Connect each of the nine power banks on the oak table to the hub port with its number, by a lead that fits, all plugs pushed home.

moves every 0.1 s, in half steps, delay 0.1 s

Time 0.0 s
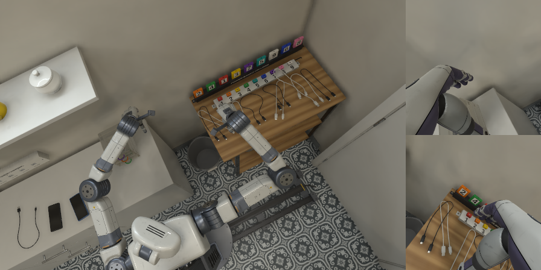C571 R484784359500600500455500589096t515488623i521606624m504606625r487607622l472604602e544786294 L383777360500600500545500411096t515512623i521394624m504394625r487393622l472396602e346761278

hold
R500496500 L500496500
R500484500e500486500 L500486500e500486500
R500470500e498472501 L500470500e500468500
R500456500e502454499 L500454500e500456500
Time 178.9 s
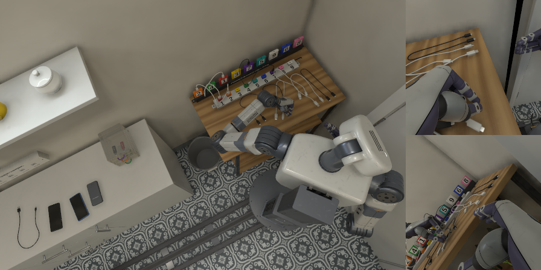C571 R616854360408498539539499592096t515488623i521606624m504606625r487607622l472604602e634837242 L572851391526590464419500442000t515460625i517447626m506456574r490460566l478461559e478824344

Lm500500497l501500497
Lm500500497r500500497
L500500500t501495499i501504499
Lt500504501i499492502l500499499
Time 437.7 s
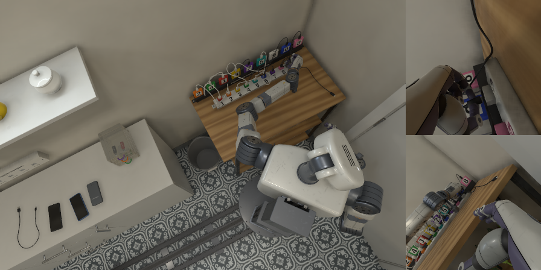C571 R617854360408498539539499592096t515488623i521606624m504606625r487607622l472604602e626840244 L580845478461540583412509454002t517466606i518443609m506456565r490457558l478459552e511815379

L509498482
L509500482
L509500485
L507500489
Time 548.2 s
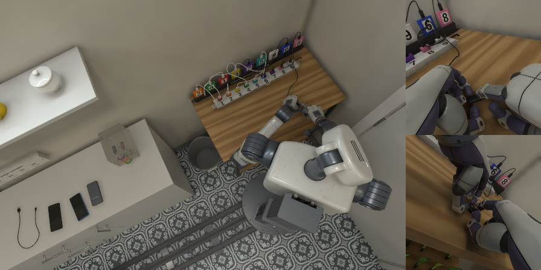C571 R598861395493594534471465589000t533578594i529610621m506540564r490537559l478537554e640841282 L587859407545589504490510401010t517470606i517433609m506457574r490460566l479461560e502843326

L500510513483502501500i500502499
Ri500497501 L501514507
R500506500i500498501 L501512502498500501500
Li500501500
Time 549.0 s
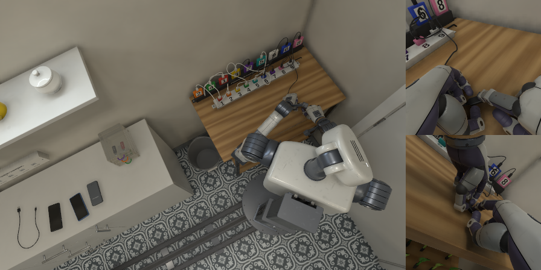C571 R598861395493594535471465589000t533578594i529611621m506540564r490537559l478537554e640841282 L587861408544590496490500401010t518470606i518435607m506457574r490460566l479461560e504842332

hold
Ri500495502
Li500505500
Lt499498500
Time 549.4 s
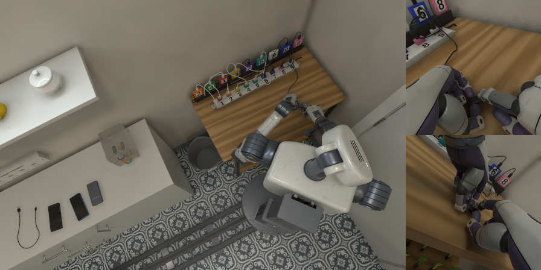C571 R598861394493594534471465589000t533578594i529611621m506540564r490537559l478537554e640841282 L586861408544590495490500401004t518467606i518439608m506457574r490460566l479461560e504842332

Lt499498500i499500500
Lt499500500i500501500
Lt500498499i501503499l500500499
Lt500496498i501506498m500500497r500500497l500500497
Lt500493497i501508497l501500497
Ri501495502 Lm500500497r500500497
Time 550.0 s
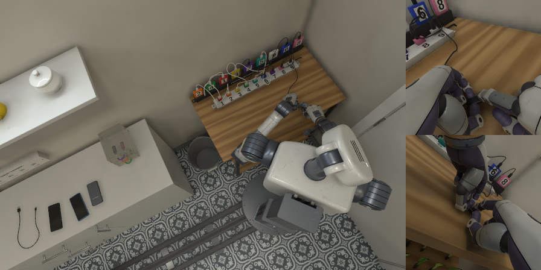C571 R598861395493594535471465589000t533578594i529610621m506540564r490537559l478537554e640841282 L587861408544590496490500401002t518466606i519441607m506457573r490460565l479461559e504842332

Li501508497m500500497r500500497l501499497
R500504500 Lm500500497
R500500500 Lm500500497r500500497
R503492500 Lm500500497r500500497l500500498
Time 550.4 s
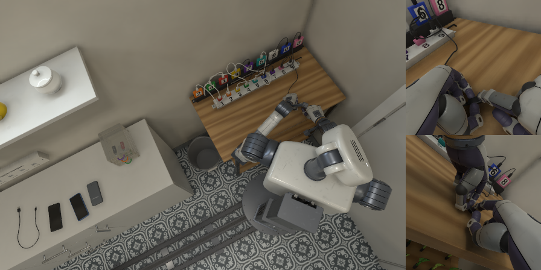C571 R598861395493594535471465589000t533578594i529610622m506540564r490537559l478537554e640841282 L587861408544590496490500401001t518465606i518442608m507457569r490460561l479460555e504842332

R512480498i500496501
R523468497 Lm500500497r500499497l500500498
R535458487i499501499 L499500498
R547458472i499504499 L499492498
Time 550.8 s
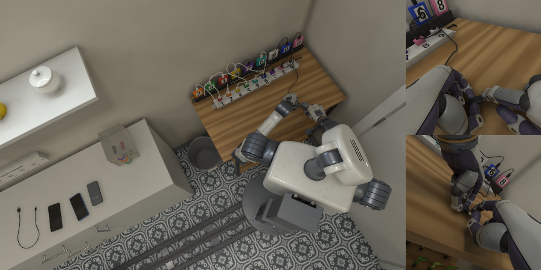C571 R600858394493594534471466589000t533578594i529605623m506540564r490537559l478537554e642840283 L587861408544590496490500401001t518466606i518442608m507457566r490460558l479460553e504842332

R552468453 L500484500m500499498r499499499l500499499
R555478437 L502476499t500496498i501505497
R547490434 L502474499t500498499i501503498r500499499
R536496442 L502478499m500499501r500499500l500499500e499496511
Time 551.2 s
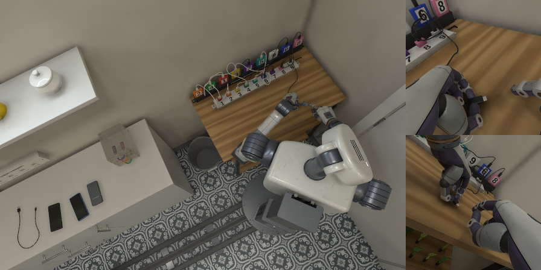C571 R608851388493594534471466589000t533578594i528609622m506540564r490537559l478537554e651838275 L586859408543590495490500401002t518466606i518442608m507456564r490458557l479460552e504842333

R521500465 L500486500
Lr500500501l500500501
hold
hold
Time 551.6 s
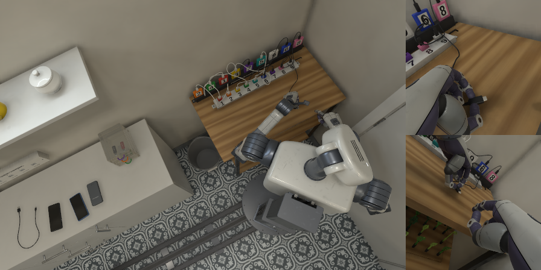C571 R615850378493594534471466589000t533578594i528610622m506540564r490537559l478537554e656835267 L587855408544590495490500401003t518466606i519442608m507455564r490458557l478459552e504842334

hold
R502500499 L496480514506506508500
R503500500501500502500 L491460530512512518500
R506502501504500502500 L483440555524522529500i500504498m500501501
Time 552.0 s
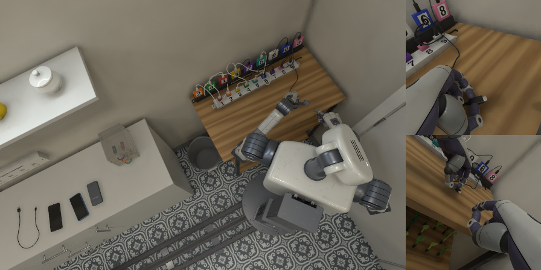C571 R615850378493594534471466589000t533578594i528610622m506540564r490537559l478537554e656835267 L586854409542591496489501401003t518466606i519442608m507455564r490458558l478459552e504841335

R510502500505500503500 L476436571530530537500i500503498
R512502498508500504500 L470438589537538539500t501497499
R513502497508500504500 L466446600539542538500
R514504499509500505500 L462452606542542538500i501504498
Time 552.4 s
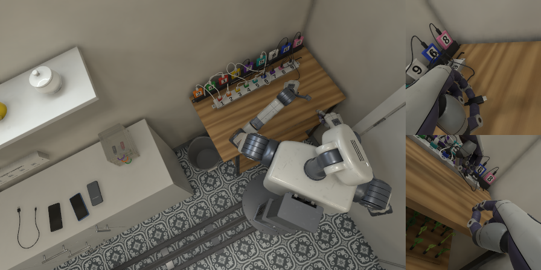C571 R616850378491592537472462588000t533578594i528610622m506540564r490537559l478537554e657834265 L581842422521597508468515406002t518466606i518442608m507456565r490458558l478459552e501835353

R517504499509500505500 L459452608543540537500t501496498m500499499
R517504499512500506500 L462454606543536540500t501495498i501505498r500499499l501499499
R516502497512500506500 L461454607543530543500t501494497i501506497m500499498
R517502499512500506500 L462454606542520546500i501507497l500499499
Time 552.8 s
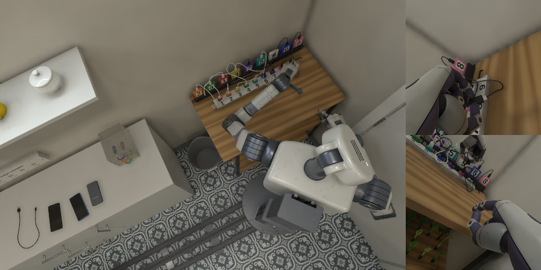C571 R619851378488589543473455585000t533578594i528610622m506540564r490537559l478537554e659833260 L573833444501594533439527425003t518466606i519442608m507455564r490458558l478459552e493823369

R517502499511500507500 L461456607539514548500t500493497i501507496r500500499
R517504499511500507500 L464460607536510551500
R514502499509500505500 L462468606535510552500t500492497i501508496
R513502500508500504500 L464490599534512547500
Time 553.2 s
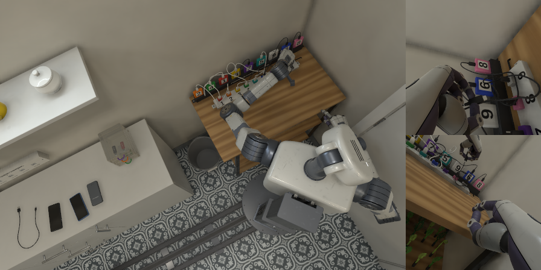C571 R622851378484585550475448582000t533578594i528610622m506540564r490537559l478537554e662831257 L565824466477579557423522440002t518466606i518442608m507455563r490457556l478458551e492813379

R510502500507500502500 L466514587530514543500
R507502499505500503500 L470532568523514535500
L477536547517514525500
R502500499 L488526523510508512500
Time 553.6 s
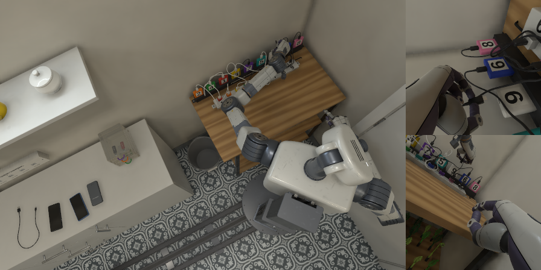C571 R624851378482582554476443579000t533578594i528610622m506540564r490537559l478537554e664829255 L557824485463556574414508450002t518466606i518442608m507455563r490457556l478458551e493807384

L495512507t501495498i501506497
Lt501497499i501504498
Lm500500501l501501500
Lr500500501l501501501
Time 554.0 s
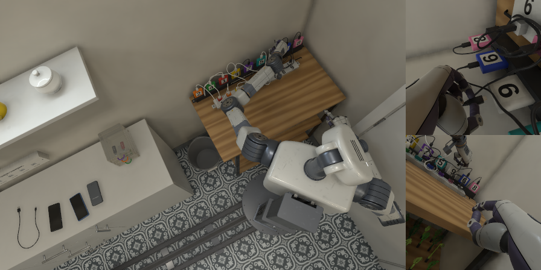C571 R624851378482582554477443579000t533578594i528610622m506540564r490537559l478537554e664829255 L556827488462551578412505453002t518466606i518442608m507455563r490457556l478458551e493807384

hold
hold
R500498500 L500500500
hold
Lm500501501
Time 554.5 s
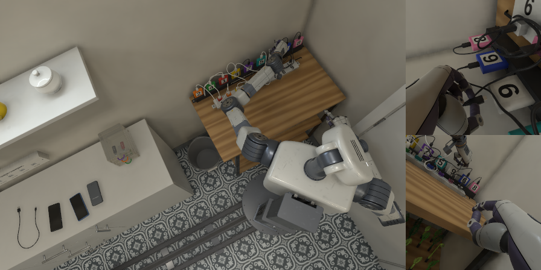C571 R624851378482582554477443579000t533578594i528610622m506540564r490537559l478537554e664829255 L556827488462551577412505453003t518466606i519442608m507455564r490457557l479459552e493808384

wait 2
L500504500503506503500
L500508497504512505500
L497512497504514507500
L500510497502514506500
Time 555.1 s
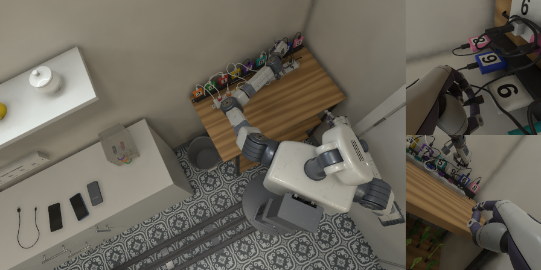C571 R625851378482582554477443579000t533578594i528610622m506540564r490537559l478537554e664829255 L556827488464549579410504457002t518466606i519442608m507456565r490457557l479459552e492807383

hold
L500502500501504502500
hold
hold
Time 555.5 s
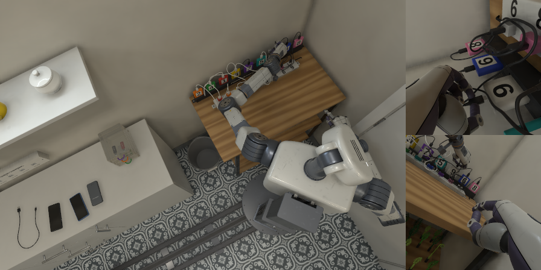C571 R624851378482582554477443579000t533578594i528610622m506540564r490537559l478537554e664829255 L556829488468547582407502463002t518466606i519442608m507456565r490457557l479459552e490806383

hold
L502502499500490500500
L502502499498484501500
L503502497498486501500
hold
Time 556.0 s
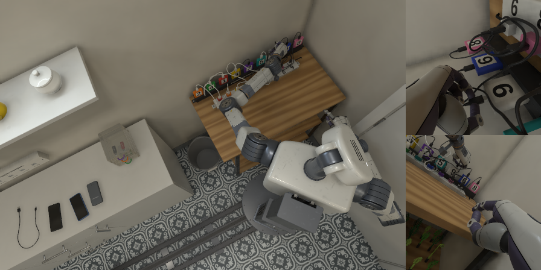C571 R624851378482582554477443579000t533578594i528610622m506540564r490537559l478537554e664829255 L556829487464547580409502458002t518466606i519442608m507456565r490457557l479459552e492808383

L500500500
hold
hold
L500502500
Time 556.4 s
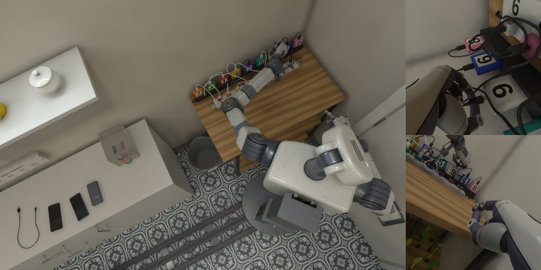C571 R624851378482582554477443579000t533578594i528610622m506540564r490537559l478537554e664829255 L556829487461547579410501455002t518466606i519442608m507456565r490457557l479459552e493808383

hold
hold
hold
L500502500
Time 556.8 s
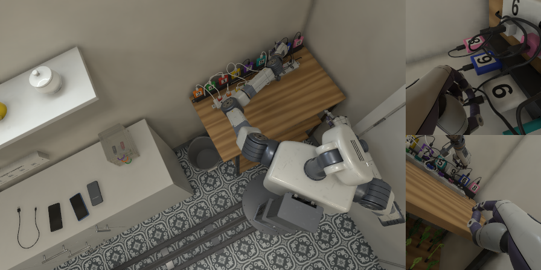C571 R624851378482582554477443579000t533578594i528610622m506540564r490537559l478537554e664829255 L556829487461547579410501456002t518466606i519442608m507456565r490457557l479459552e493808383

hold
hold
hold
L500504500500496500500t501495498i501505497
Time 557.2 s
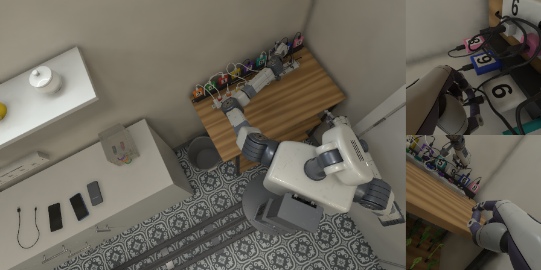C571 R625851378482582554477443579000t533578594i528610622m506540564r490537559l478537554e664829255 L556829487461547579410501455002t518466606i519442608m507456565r490457557l479459552e493808383

L500506500500492500500m500500499
L500508500500492500500i501506497m500499499r499500499l500500499
L500510500t501494498m500499498
Lt501493497i501507496l500499499
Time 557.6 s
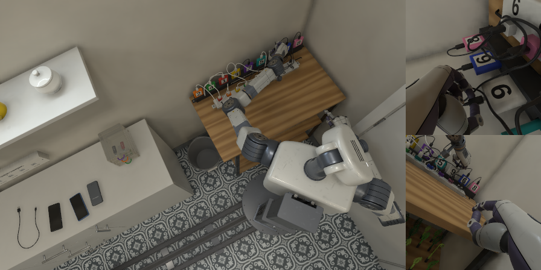C571 R625851378482582554477443579000t533578594i528610622m506540564r490537559l478537554e664829255 L556830487458547578412502452002t518466606i519442608m507456564r490458557l479459552e495809383

Lt501492496i501508495r500499499
Lt502491496i502510495
Lt502490495i502511494
Lt502488495
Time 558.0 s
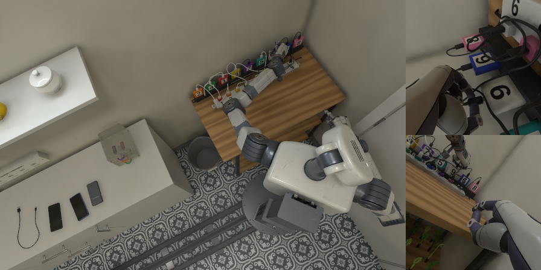C571 R624851378482582555477443579000t533578594i528610622m506540564r490537559l478537554e664829255 L556830487458547578412502452002t518466606i518442608m507455563r490457556l478458551e495810383

Lt502484492i503515491
Lt503484491i504516490
L497510503t503483491i504517489
L495512504
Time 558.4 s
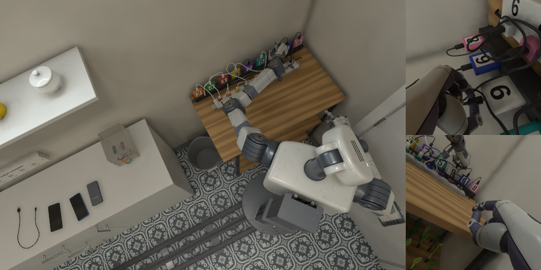C571 R625851378482582554477443579000t533578594i528610622m506540564r490537559l478537554e664829255 L556830487458547578412502452002t517465606i518442608m507455563r490457556l478458551e495810383

L494516502
L493520504
hold
hold
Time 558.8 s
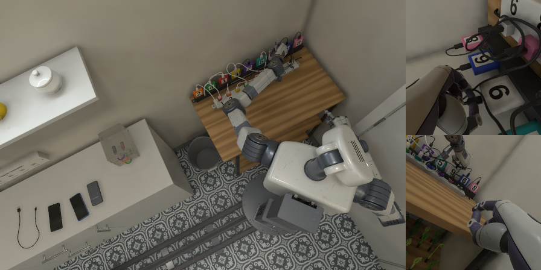C571 R625851378482582555477443578000t533578594i528610622m506540564r490537559l478537554e664829255 L556831487458547578412502452001t517464606i518442608m507455563r490457556l478458551e495810382

L496516501
hold
hold
L494520502i504518488
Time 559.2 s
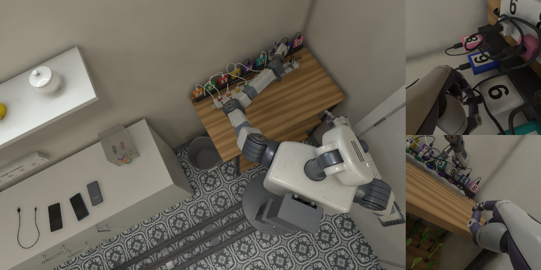C571 R625851378482582555477443578000t533578594i528610622m506540564r490537559l478537554e664829255 L555831487458547578412502452001t517464605i518442608m507455563r490457556l478458551e495810382

L493524501t504483491
L492526499
L492526499t503483490
hold
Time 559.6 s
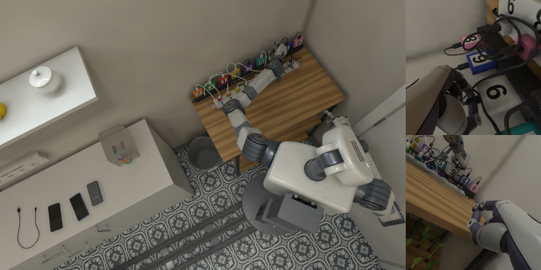C571 R625851378482582555477443578000t533578594i528610622m506540564r490537559l478537554e664829255 L555832487459547578412503452000t516464605i518442608m507455563r490457556l478458551e495810382

hold
hold
L493524501
L492528499
hold
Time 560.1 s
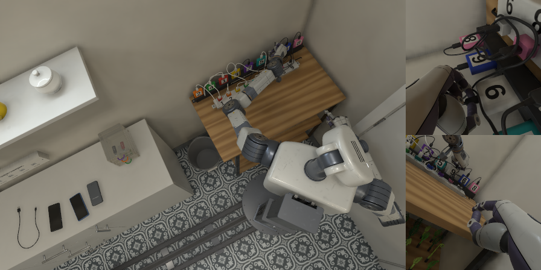C571 R625851377482582555477442578000t533578594i528610622m506540564r490537559l478537554e664829255 L555832487459546578412503452000t515463605i518441608m507455563r490457556l478458551e495811382

hold
hold
hold
L496518501t505487493i503517489m500500501
L496512501t504496499i501507495m500501505r500500503l500500502
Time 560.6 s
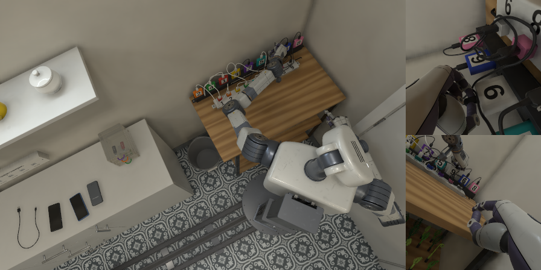C571 R625851377482582555477442578000t533578594i528610622m506540564r490537559l478537554e664829255 L555833487459546578412503452000t514463604i518441608m507455563r490457556l478458551e495811382

L498506501t503506503i499496499m500502508r500504506l501503505
L500504500t502510502i498491499m500500506r500503509l501503507
L500500500t502512502i499491500m500499504l501502506
L503492497t501507500i499492500m500499503
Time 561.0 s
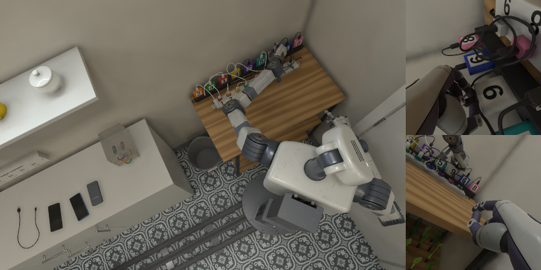C571 R624851378482582554477443579000t533578594i528610622m506540564r490537559l478537554e664829255 L555833487458547577413502452006t517468606i518438607m507456570r490460562l479461556e495811382

L510484481t500502500i499495500m500501504r500500502l500500502
L521474460i500499501r500500501
L527462434i500502501
L523456417e474504487
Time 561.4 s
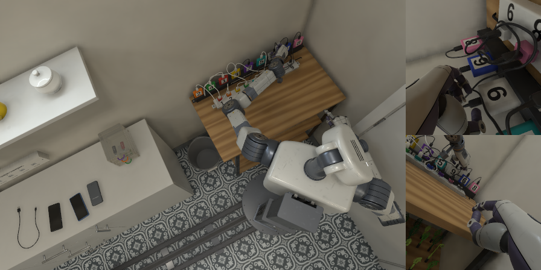C571 R624851378482582554477443579000t533578594i528610622m506540564r490537559l478537554e664829255 L557830484458547578412501452016t517474607i517430607m507456574r490460566l479461560e494811381

R500500500 L508454403e463502483
L495456393e454502478
L487456389
L484460395
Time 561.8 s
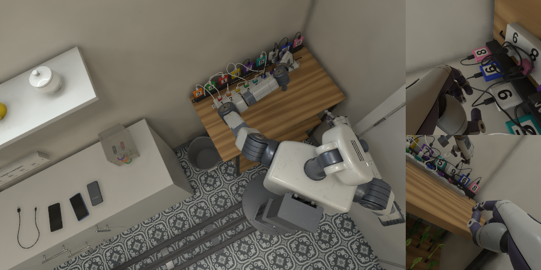C571 R625851378482582554477443579000t533578594i528610622m506540564r490537559l478537554e664829255 L559821465458547578412502452015t517474607i517432608m507457574r490460566l479461560e487812378

L486468413
L491476435
L494486464
hold
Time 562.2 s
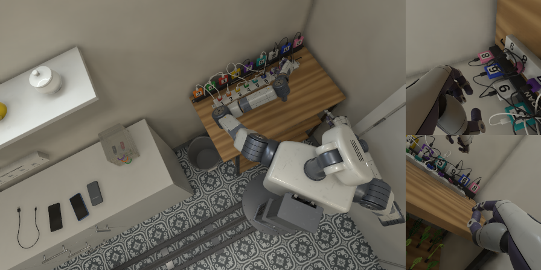C571 R624851378482582554477443579000t533578594i528610622m506540564r490537559l478537554e664829255 L557815448458547578412502452015t517474607i517432608m507457574r490460566l479461560e480812374

hold
L501500502
hold
hold
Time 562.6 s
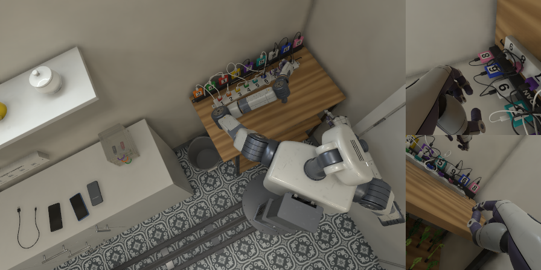C571 R625851378482582554477443579000t533578594i528610622m506540564r490537559l478537554e664829255 L556814446458547578412501452015t517474607i517432608m507457574r490460566l479461560e480812374

L500500500
hold
hold
hold
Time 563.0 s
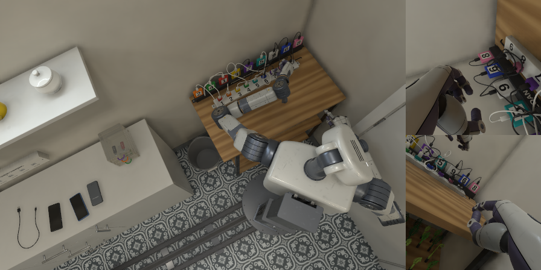C571 R625851378482582554477443579000t533578594i528610622m506540564r490537559l478537554e664829255 L556814446458547578412501452015t517474607i517432608m507457574r490460566l479461560e480812374

hold
hold
hold
hold
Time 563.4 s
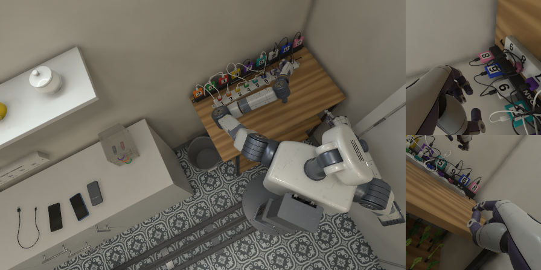C571 R625851378482582554477443579000t533578594i528610622m506540564r490537559l478537554e664829255 L556814446458547578412501452015t517474607i517432608m507457574r490460566l479461560e480812374

done
